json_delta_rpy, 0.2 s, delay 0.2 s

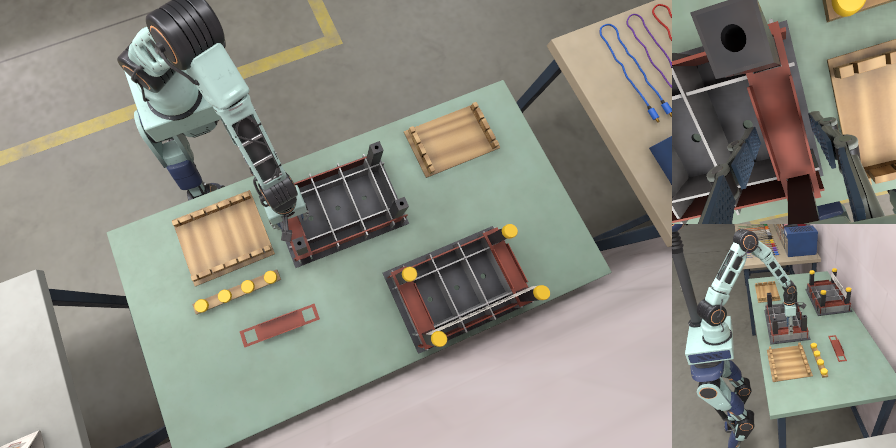R 433 161 900, 0 0 -100, -2 -100 0, 64. Base. Camera 723 160 2031, -20 10 -98, 38 92 2

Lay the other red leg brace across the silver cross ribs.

{"arm": {"position": {"x": 1.6, "y": -0.6, "z": 25.8}, "rotation": {"roll": 0.0, "pitch": 0.0, "yaw": -0.5}}}
